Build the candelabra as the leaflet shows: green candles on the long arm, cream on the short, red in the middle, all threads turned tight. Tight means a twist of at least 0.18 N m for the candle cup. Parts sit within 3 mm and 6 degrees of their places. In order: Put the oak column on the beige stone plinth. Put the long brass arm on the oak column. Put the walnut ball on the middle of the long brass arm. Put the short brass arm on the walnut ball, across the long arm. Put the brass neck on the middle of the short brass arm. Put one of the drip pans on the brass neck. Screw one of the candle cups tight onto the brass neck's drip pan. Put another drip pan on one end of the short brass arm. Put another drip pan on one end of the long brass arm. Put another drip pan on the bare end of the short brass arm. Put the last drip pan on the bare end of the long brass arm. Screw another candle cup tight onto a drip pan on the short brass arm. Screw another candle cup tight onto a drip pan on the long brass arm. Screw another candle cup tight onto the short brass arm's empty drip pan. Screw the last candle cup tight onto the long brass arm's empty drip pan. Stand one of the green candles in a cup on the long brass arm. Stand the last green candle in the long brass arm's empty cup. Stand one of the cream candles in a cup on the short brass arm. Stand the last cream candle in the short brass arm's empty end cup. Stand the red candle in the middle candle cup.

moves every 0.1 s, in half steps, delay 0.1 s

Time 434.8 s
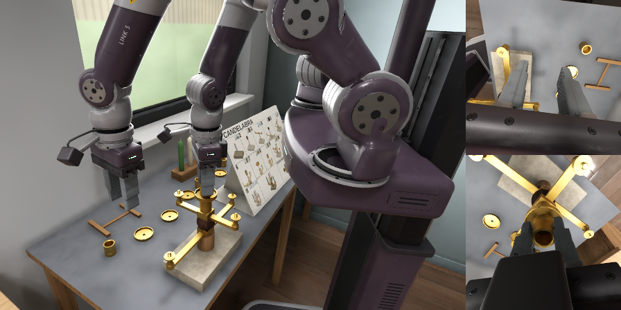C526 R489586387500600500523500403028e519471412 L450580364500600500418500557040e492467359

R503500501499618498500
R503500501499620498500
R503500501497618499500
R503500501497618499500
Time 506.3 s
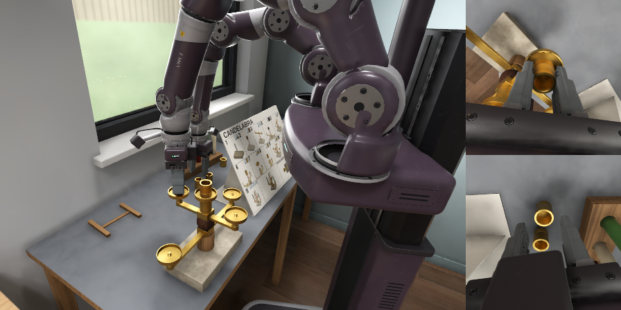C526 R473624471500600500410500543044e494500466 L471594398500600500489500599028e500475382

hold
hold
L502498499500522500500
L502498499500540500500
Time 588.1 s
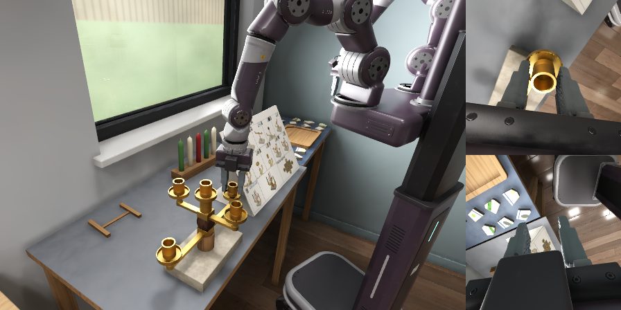C526 R617562545500600500571500430040e650450518 L505606418500600501599500489036e531484426

L502498500500382500500
L504498501500382500500
L504498501500386500500
L502498500500404500500
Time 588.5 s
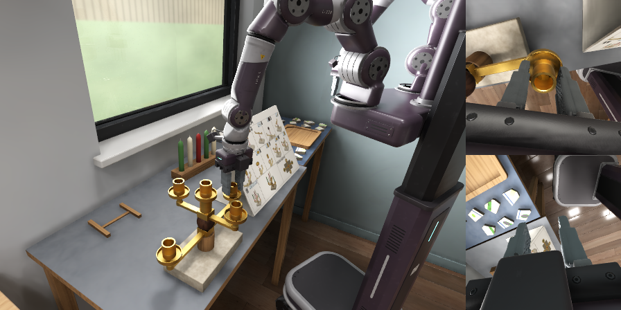C526 R617562545500600500571500430040e650450518 L505606418500600501572500569036e531484426

L502498500500432500483
L502498500500486500500
L502498500500540500500
L502498500500582502500
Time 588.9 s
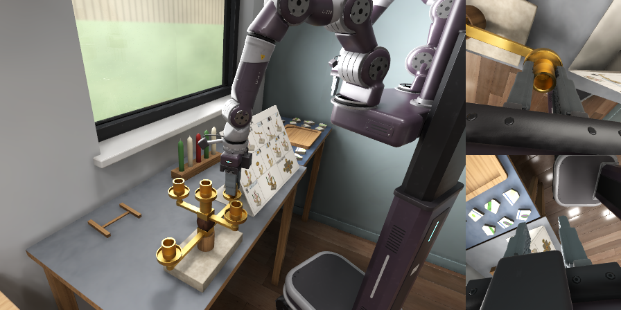C526 R617562545500600500571500430040e650450518 L505606418500600501534499594028e531484426

L502498500500606502500
L502498500500618500500
L502498500500620500500
L502498500500618500500
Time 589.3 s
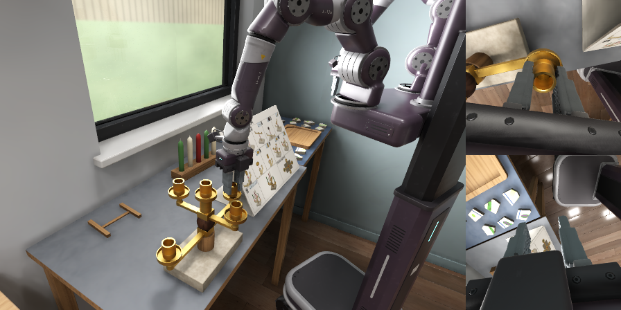C526 R617562545500600500571500430040e650450518 L505606418500600501587500550028e531484426

L502498500500618502500
L502498500500620502500
L502498502500620502500
L502498502500618502500
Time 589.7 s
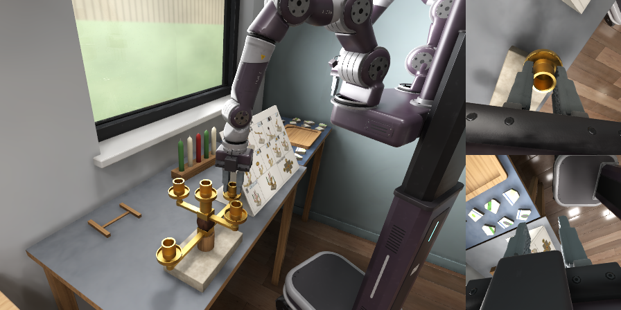C526 R617562545500600500571500430040e650450518 L505606418500600501594500466028e531484426

L502498500500618502500
L502498500500618502500
L502498500500618502500
L502498500500618502500
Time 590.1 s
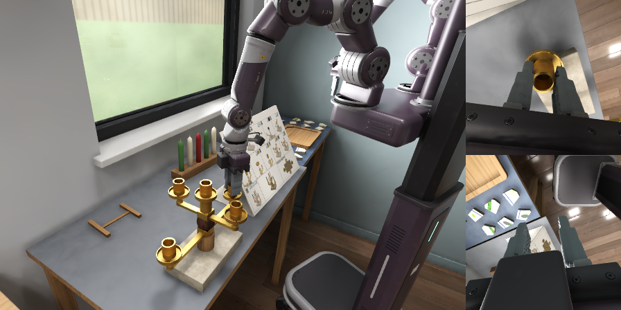C526 R617562545500600500571500429040e650450518 L505606418501600501535500406028e531484426

L502498500500618502500
L502498500500620502500
L502498500500620502500
L502498500500618500500
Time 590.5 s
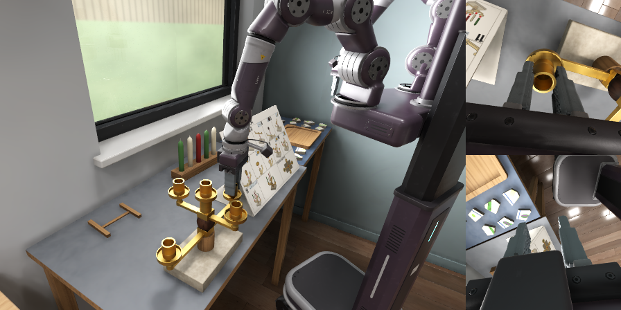C526 R617562545500600500571500430040e650450518 L505606418500600500451500413028e531484426

L502498500500618500500
L502498500500618500500
L502498500500616500500
L502498500500598500500
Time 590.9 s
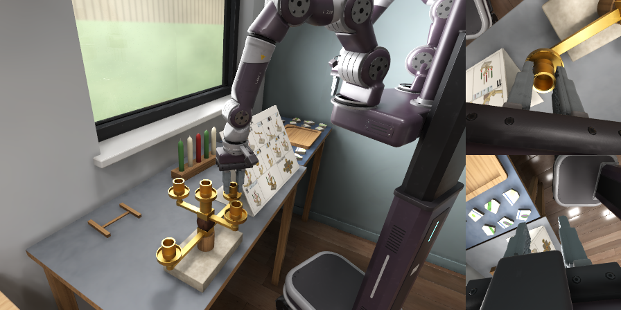C526 R617562545500600500571500430040e650450518 L505606418500600500402500481028e531484426

L502498500500568500510
L502498500500514500508
L502498500500460500500
L502498500500418500500
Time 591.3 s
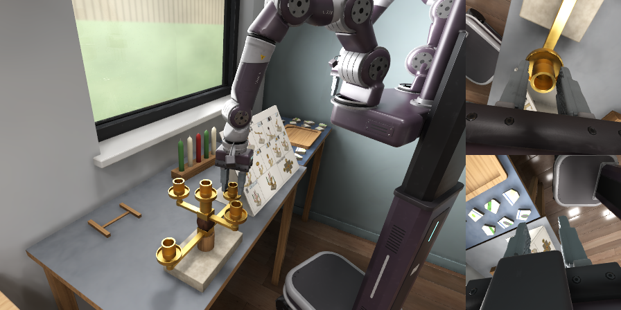C526 R617562545500600500571500430040e650450518 L505606418500600500404500528036e531484426

L502498500500394500500
L502498500500382500500
L502498500500380500500
L502498500500382500500
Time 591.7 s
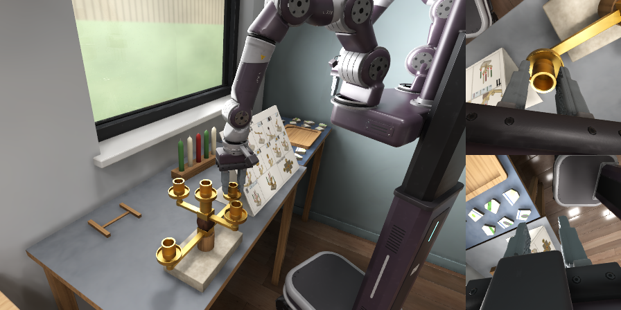C526 R617562545500600500571500430040e650450518 L505606418500600500409500459036e531484426

L502498500500382500500
L502498500500382500500
L502498500500382500500
L502498500500380500500
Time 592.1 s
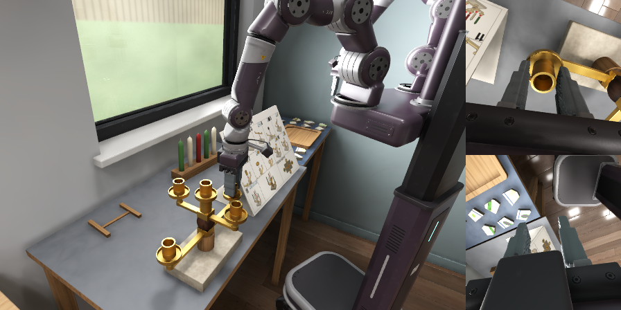C526 R617562545500600500571500430040e650450518 L505606418500600500473500404036e531484426

L502498500500380500500
L502498502502382500500
L502498502502382500500
L502498500500382500500
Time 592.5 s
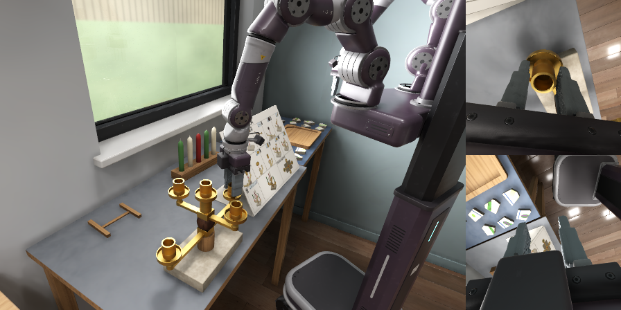C526 R617562545500600500571500430040e650450518 L505606418500600501556500417036e531484426

L502498498500382500500
L502498500500382500500
L502498500500380500500
L502498500500380500500
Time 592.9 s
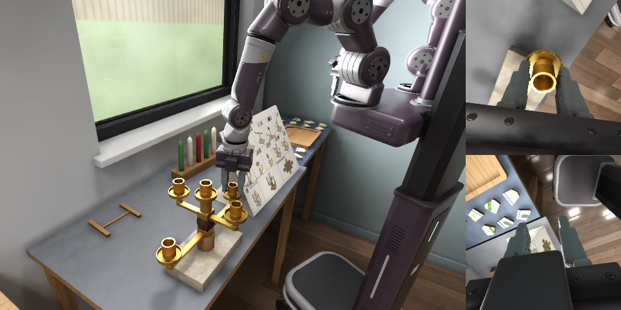C526 R617562545500600500571500430040e650450518 L505606418500600501599500489036e531484426

L502498500500382500500
L502498500500382500500
L502498500500386500500
L502498500500402500500
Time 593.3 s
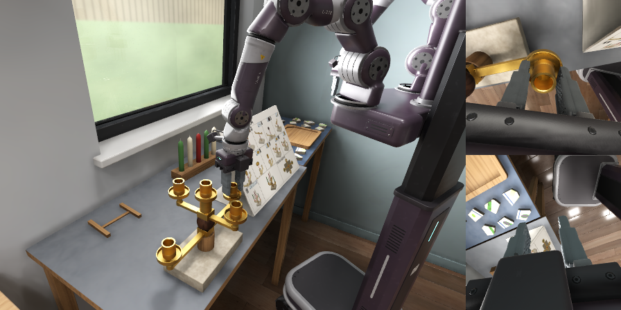C526 R617562545500600500571500430040e650450518 L505606418500600501572500569036e531484426

L502498500500426500500
L502498500500460500500
hold
hold
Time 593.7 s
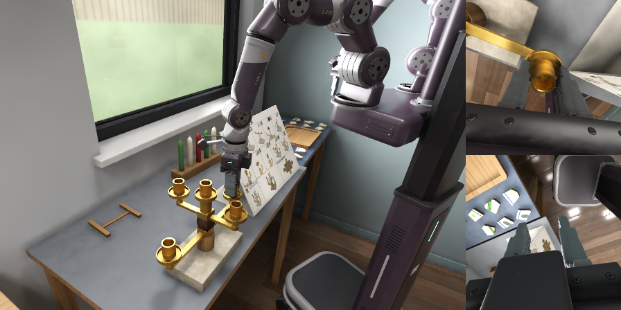C526 R617562545500600500571500430040e650450518 L505606418500600501526499597036e531484426

L502498500500528500483
L502498500500556502500
L502500500500586502500
L502498500500608500500
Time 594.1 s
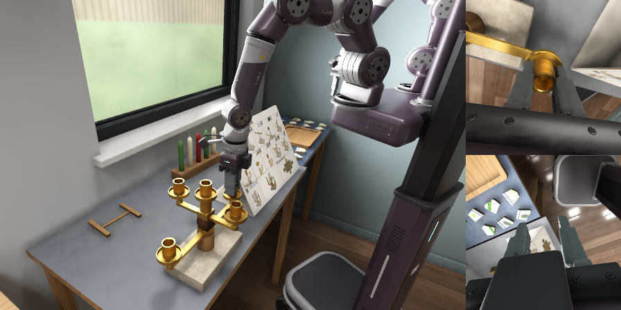C526 R617562545500600500571500430040e650450518 L505606418500600501543499590028e531484426

L502498500500618500500
L502500500500618502500
L502500500500618502500
L502498500500618502500
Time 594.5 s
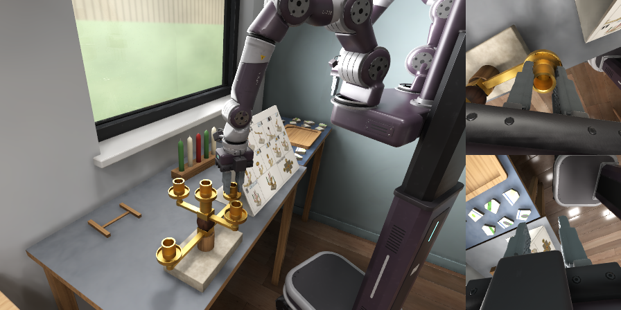C526 R617562545500600500571500430040e650450518 L505606418500600501595500530028e531484426

L502498500500618502500
L502498500500618502500
L500500500500620502500
L500500500500620502500
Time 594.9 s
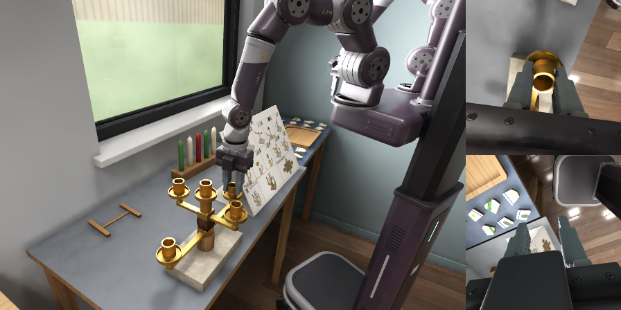C526 R617562545500600500571500430040e650450518 L506606418500600501585500447028e531484426

L500498500500618502500
L500500500500618502500
L500500500500618502500
L500500502502618502500
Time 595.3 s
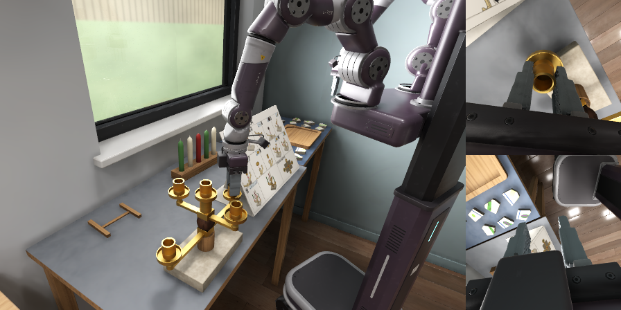C526 R617562545500600500571500430040e650450518 L506606418500600500514500401028e531484426

L500498502502620502500
L500498502502620502500
L502498502500618500500
L502498502500618500500
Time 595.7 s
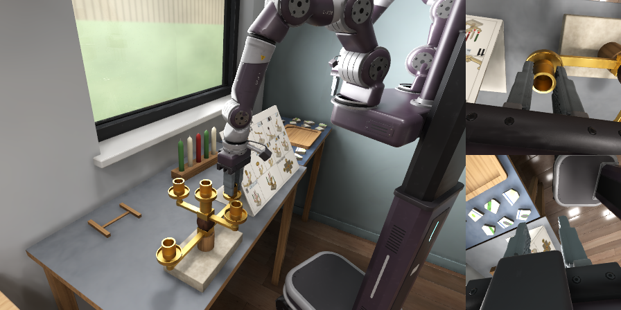C526 R617562545500600500571500430040e650450518 L506606418500600500433500426028e531484426

L502498502500620500500
L502498502500618500500
L502498502500602500500
L502498500500576500500
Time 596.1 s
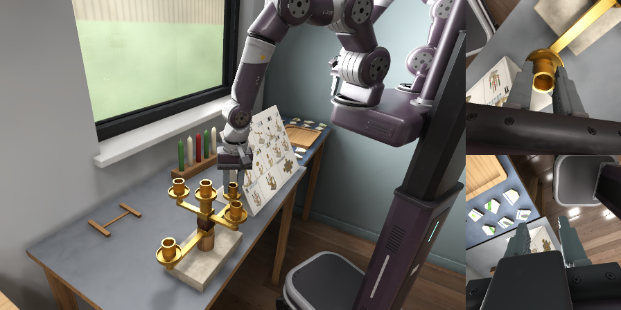C526 R617562545500600500571500429040e650450518 L505606418500600500400500500029e531484427

L500498500500544500500
hold
hold
hold
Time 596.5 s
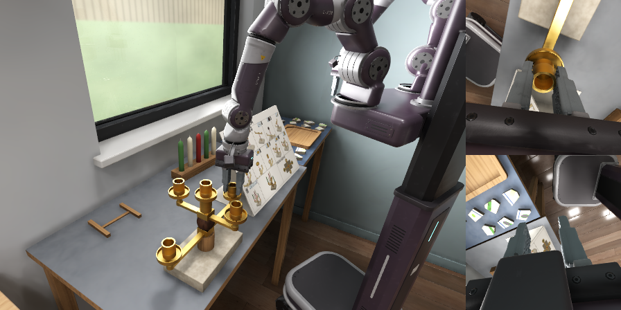C526 R617562545500600500571500430040e650450518 L506606418500600500406500534029e531484426

L500498500500502500512
hold
hold
hold
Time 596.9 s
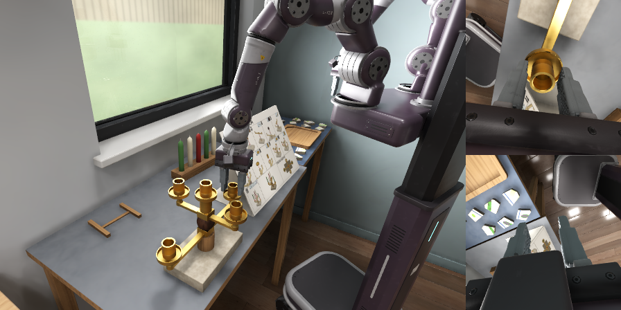C526 R617562545500600500571500430040e650450518 L505606418500600500406500535040e531484426

L504484503
L501456504500502502500
L489436518497508504497
L470432541494518509500
